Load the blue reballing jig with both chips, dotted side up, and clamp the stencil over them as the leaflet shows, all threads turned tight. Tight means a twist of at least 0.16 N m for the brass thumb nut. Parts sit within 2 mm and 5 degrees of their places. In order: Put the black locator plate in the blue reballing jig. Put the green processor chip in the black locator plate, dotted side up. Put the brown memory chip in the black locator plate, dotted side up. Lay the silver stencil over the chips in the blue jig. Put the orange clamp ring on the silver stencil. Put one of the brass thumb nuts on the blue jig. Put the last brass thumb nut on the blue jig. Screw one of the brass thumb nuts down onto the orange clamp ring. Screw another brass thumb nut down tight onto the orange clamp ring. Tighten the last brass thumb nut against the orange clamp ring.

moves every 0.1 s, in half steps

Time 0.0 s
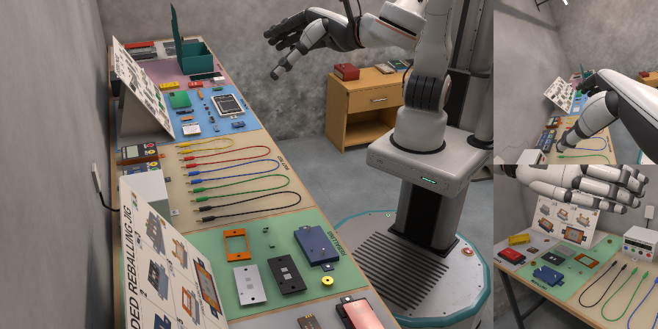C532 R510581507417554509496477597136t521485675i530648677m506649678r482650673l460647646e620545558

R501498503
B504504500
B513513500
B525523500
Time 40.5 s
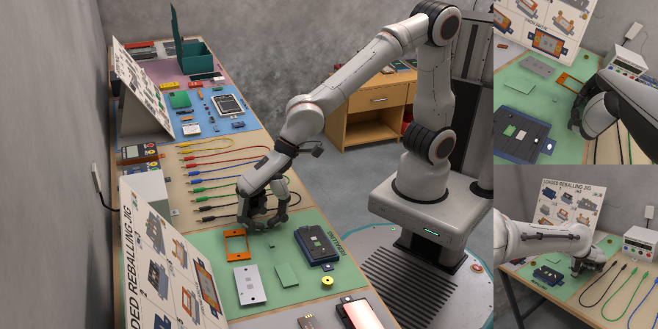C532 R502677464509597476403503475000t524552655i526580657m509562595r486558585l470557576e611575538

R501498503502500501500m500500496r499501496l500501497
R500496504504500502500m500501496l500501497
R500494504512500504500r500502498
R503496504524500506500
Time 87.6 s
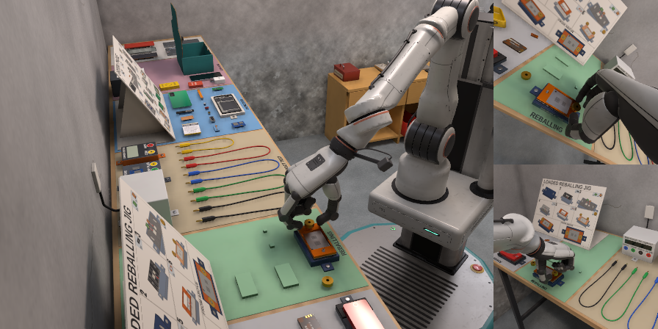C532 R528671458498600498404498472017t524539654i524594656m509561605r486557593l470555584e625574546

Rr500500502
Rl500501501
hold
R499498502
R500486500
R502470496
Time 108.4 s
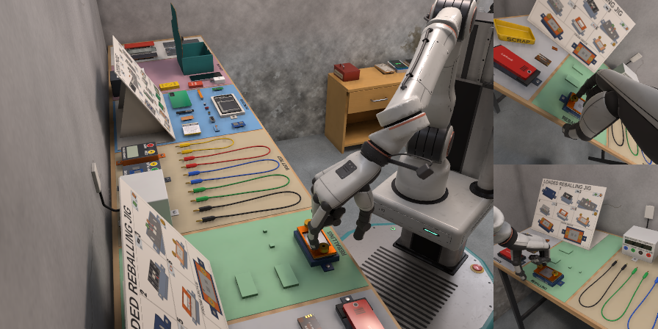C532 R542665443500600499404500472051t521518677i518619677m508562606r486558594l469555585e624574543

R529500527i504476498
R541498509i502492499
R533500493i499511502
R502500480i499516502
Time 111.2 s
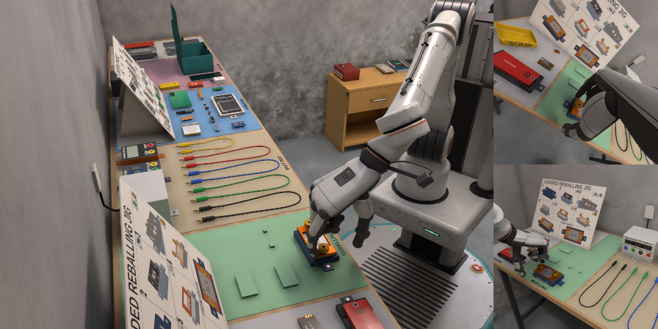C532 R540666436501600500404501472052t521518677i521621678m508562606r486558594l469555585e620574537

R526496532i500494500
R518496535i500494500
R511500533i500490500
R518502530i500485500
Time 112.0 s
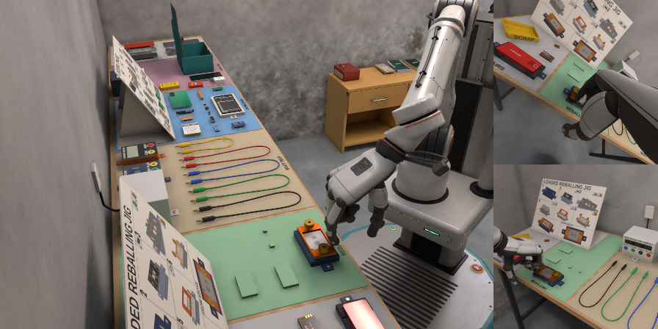C532 R551665443500600499404500472045t521518677i522607678m508562605r486558594l469555585e626574547

R482500438i500506500
R455502453
R444500481i500504500
R449498514
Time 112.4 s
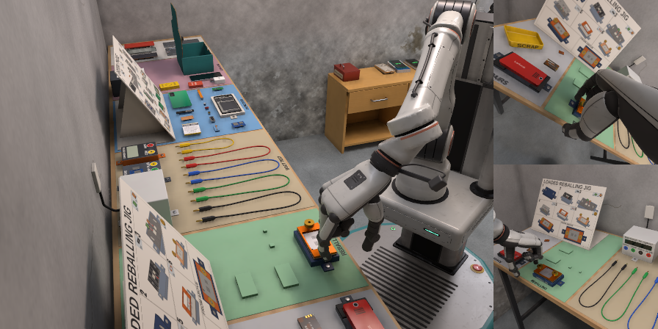C532 R544665433501600500404501472048t522519677i522613678m508562606r486558594l469555585e620574535

R463498526
R482498520
R496498507
hold
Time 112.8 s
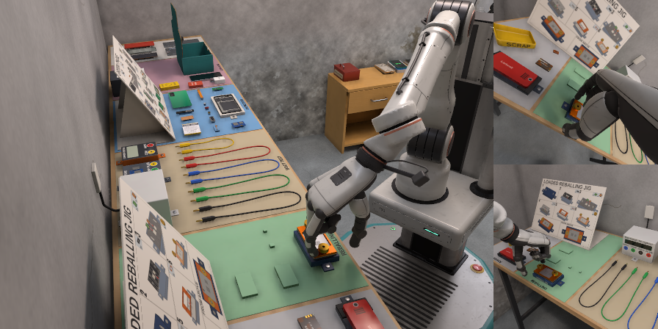C532 R539665436501600499404501472048t521519677i522614678m508562606r486558594l469555585e620574536

hold
R519498515
R535498528
R525498534
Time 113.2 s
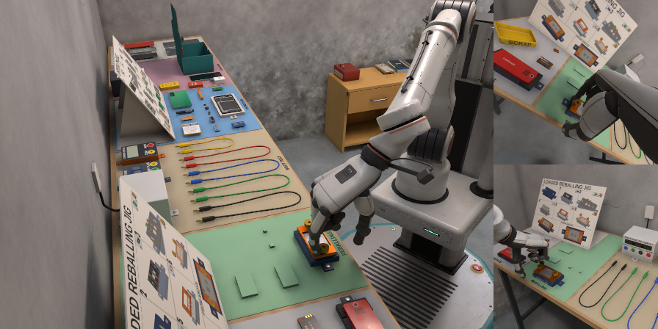C532 R542665438500600499404500472051t521519677i522620678m508562606r486558594l469555585e622574540

R510500535i499494500
R514504533i499488501
R526504523i500485501
R541506509i501484500
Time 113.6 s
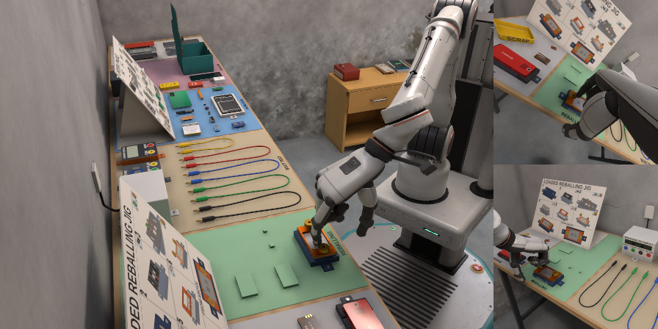C532 R545664444499600498404499472053t521518677i519622678m508562606r486558594l469555585e626574546

R549508490i502483500
R526504457i502493500
R495498438i500503500
R464500444i500506500
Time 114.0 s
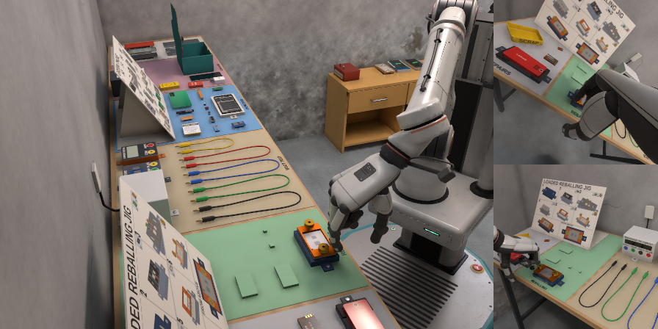C532 R551665437500600500404500472045t521518677i522608678m508562605r486558594l469555585e624574542

R445500468i500506500
R446498503i500503500
R461498529
R493496537
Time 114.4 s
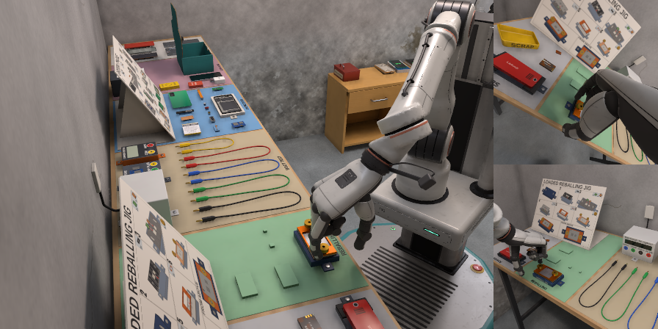C532 R540665435501600500404501472048t521519677i522614678m508562606r486558594l469555585e620574536

R524498536
R523498533
R510500535i499494500
R515502535i498488500
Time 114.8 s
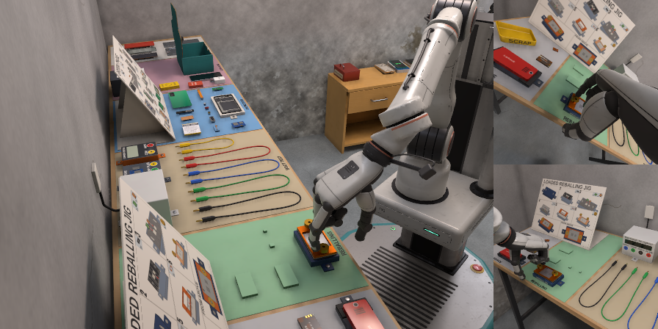C532 R543665441500600499404499471054t521519677i522625678m508562606r486558594l469555585e624574543

R525504529i499485500
R522506526i501483500
R511506526i502486500
R491500529i501499500
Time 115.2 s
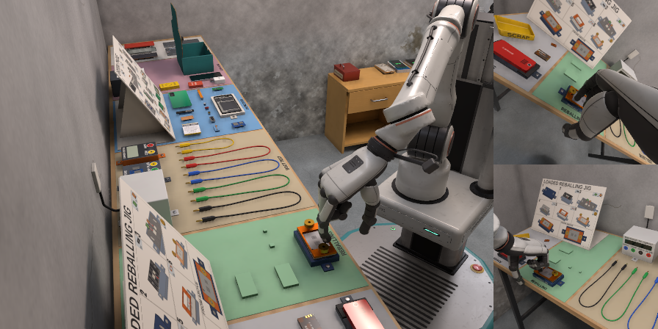C532 R547665447500600499404500472046t521518677i521609678m508562605r486558594l469555585e627574548

R474498531i500504500
R451498523i500506500
R435498519
R449500522
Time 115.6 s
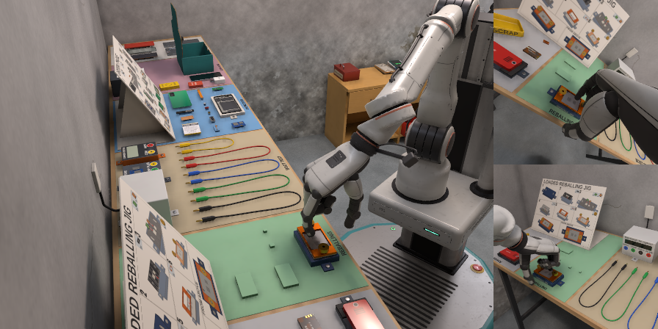C532 R537665452501600499404501472048t521518677i521613678m508562606r486558594l469555585e626574547

R479500530
R510498533
R528498533
R523500533
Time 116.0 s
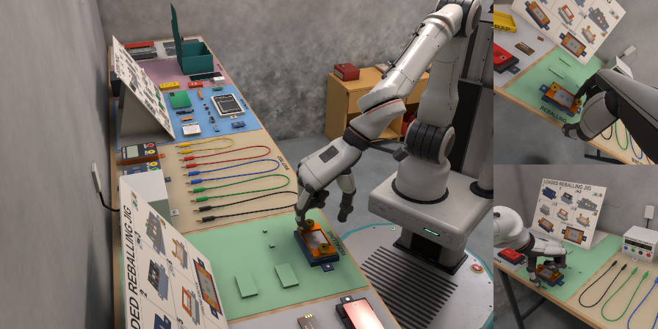C532 R537665458500600499404500472051t521519677i522619678m508562606r486558594l469555585e630574551

R511502538i499494500
R509502539i499487500
R518500535i500483500
R534500516i501484500
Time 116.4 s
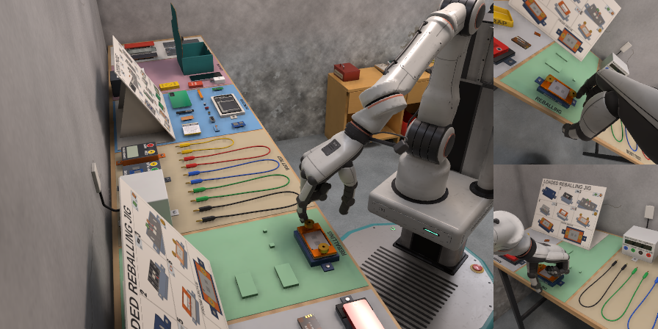C532 R539665466500600499404500472049t521518677i521616678m508562606r486558594l469555585e635575556

R541498500
R516500484i500502500
R485500474i500505500
R481500467i500505500
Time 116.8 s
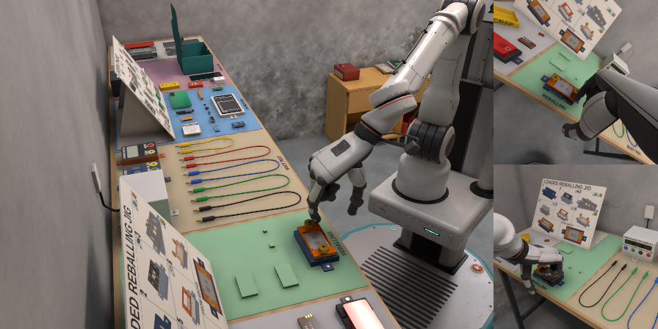C532 R542665463500600500404500472045t521518677i521607677m508562605r486558594l469555585e634575557

R491500466i501508501
R489500462i500514502
R480502466i500517502
R464502483i499519501
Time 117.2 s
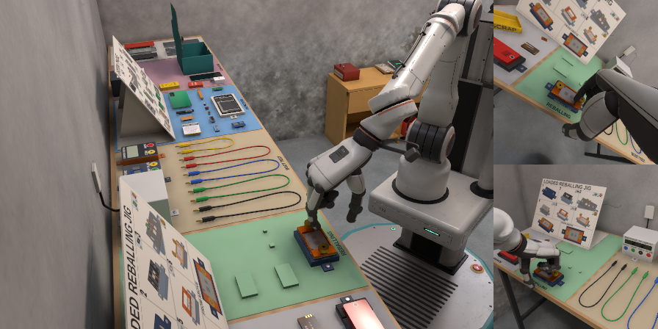C532 R540665456500600500404500472046t522518677i522611679m508562605r486558594l469555585e629574551

R453502502i499512500
R468500508i500499500
Ri500494500
hold
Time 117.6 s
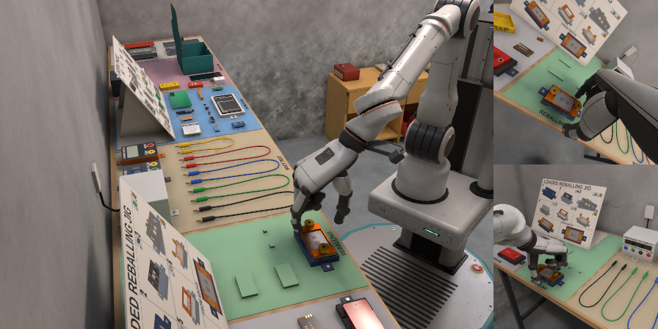C532 R534665456501600500404501472050t521518677i522618679m508562606r486558594l469555585e627574547

hold
Ri500499500
hold
R500500500
hold
R500500500
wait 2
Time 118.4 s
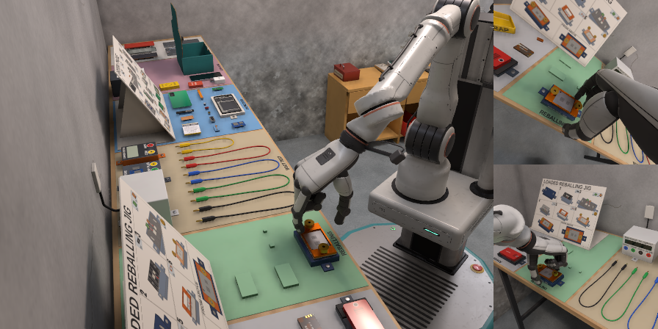C532 R534666456501600500404500472049t521518677i522615678m508562606r486558594l469555585e627574548

R517498514
R530498528
R522498535
R509502537i499493499
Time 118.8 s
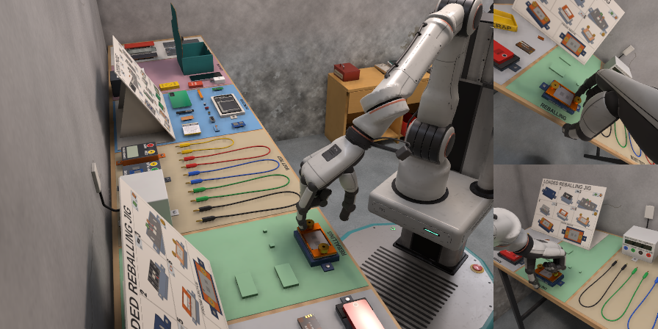C532 R537665460500600499404500471054t521518677i523625678m508562606r486558594l469555585e631574552

R509500537i498486499
R517500532i499482500
R533500518i501483500
R541498500i502490500
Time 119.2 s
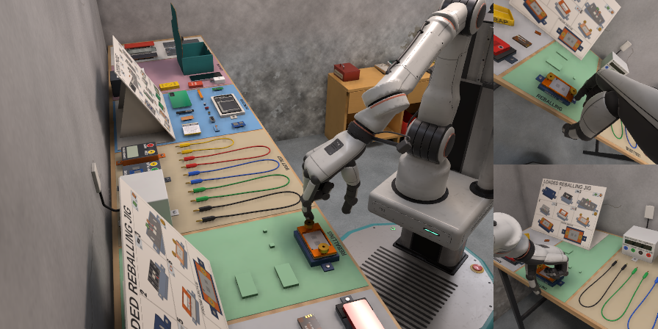C532 R541666466500600499404500472046t521518677i521610678m508562605r486558594l469555585e636575558

R516498484i501502500
R483500473i500506500
R479500468
R490500467i500508501
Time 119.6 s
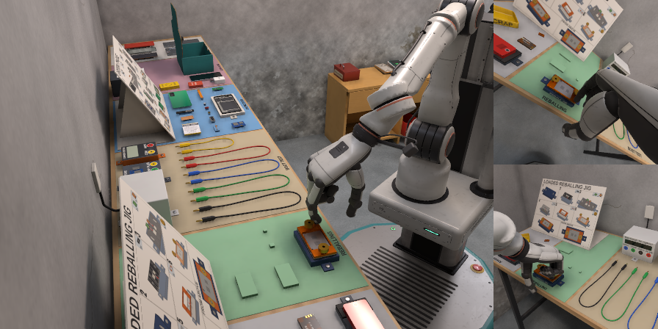C532 R542665462501600500404500473042t521519677i521603677m508562605r486558594l469555585e633575555

R491500463i500514502
R482502465i500517502
R462502482i499519501
R455502503i499512500
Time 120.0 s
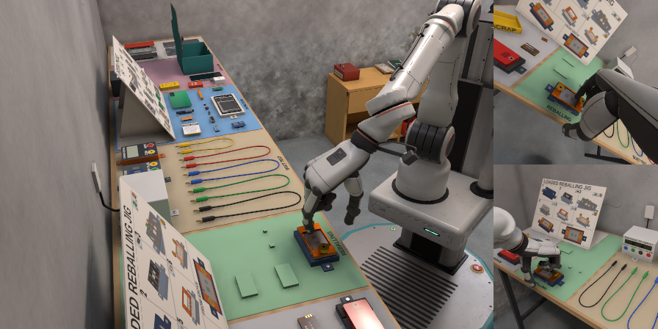C532 R538665455500600500404500472050t522518677i522618679m508562605r486558594l469555585e628574549

R485500519i500498500
R518498530i500494500
R520496534
R510498535i500492500
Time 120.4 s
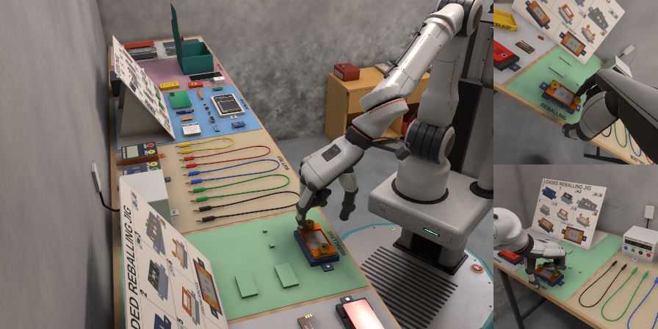C532 R537665460500600499404500471054t521518677i522626678m508562606r486558594l469555585e631574552

R508500536i499486500
R518500535i500482500
R533500518i501483499
R541498500i501489499
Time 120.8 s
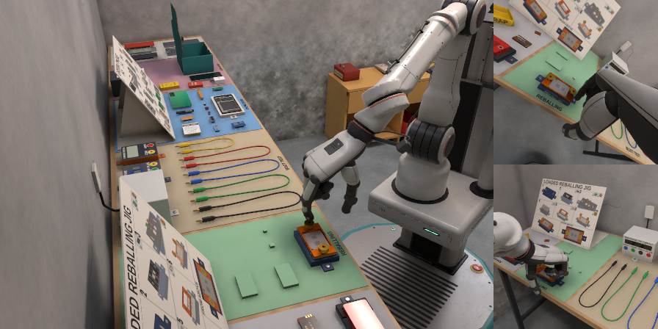C532 R541665466500600499404500472046t521518677i521610678m508562606r486558594l469555585e636575558

R516500484i500502500
R485500474i500506501
R480500469
R491500466i501508501
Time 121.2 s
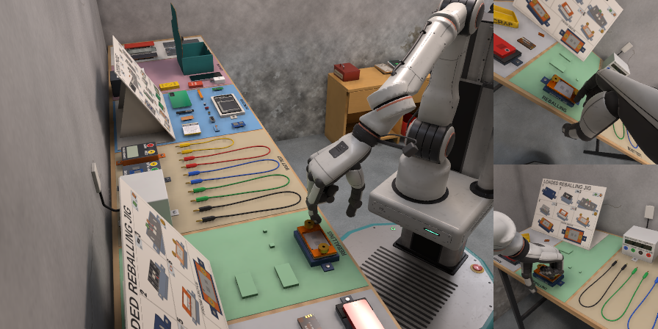C532 R542665462501600500404500473042t521519677i521603677m508562605r486558594l469555585e633575555

R491502463i500514501
R481502467i500516501
R464502483i499518501
R455500503i499512500
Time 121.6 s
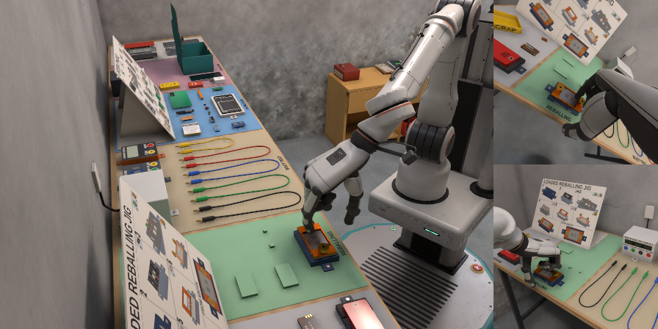C532 R538665455500600500404500472050t522518677i522618679m508562606r486558594l469555585e628574549

R485500519i500499500
R515498531i499500500
R520498534i500494500
R509500534i500492500
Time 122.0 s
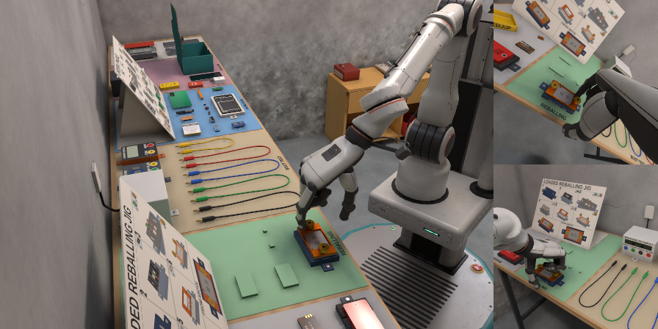C532 R537665460500600499404500471054t521518677i522625678m508562606r486558594l469555585e631574552

R509502539i499486499
R518500535i500483499
R534498516i501483499
R541498500i501489500
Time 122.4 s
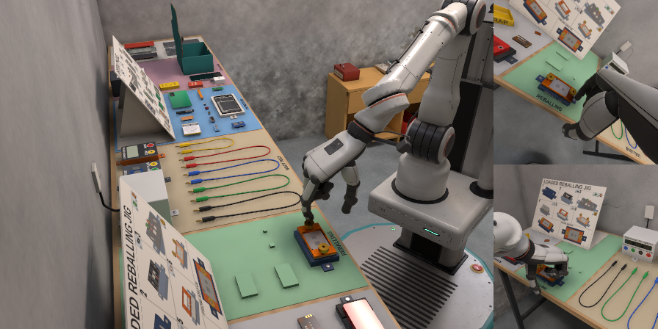C532 R541665466500600499404500472046t521518677i521610677m508562606r486558594l469555585e635575558

R515500485i500501501
R484500475i500506501
R480500482
R490500493i500507500
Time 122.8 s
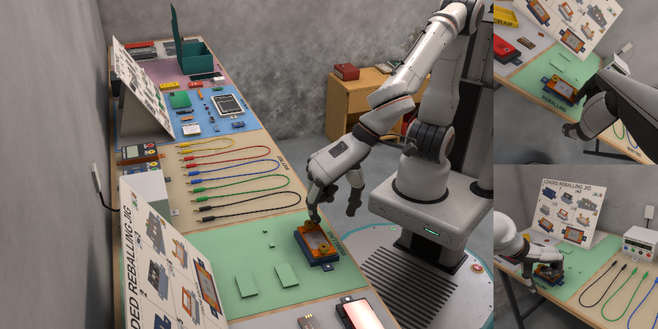C532 R542665463501600500404500472043t522519677i521604677m508562605r486558594l469555585e633575556

Ri500512501
Ri500514501
R497500494i500517501
R498500483i500518501
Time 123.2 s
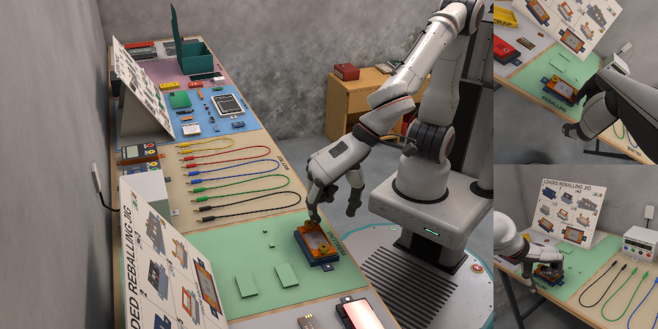C532 R542665463500600500404500473043t521519677i521604677m508562605r486558594l469555585e633575555

R496500470i501520501
R489502462i501522501
R478502465i500524500
R459502483i499525500
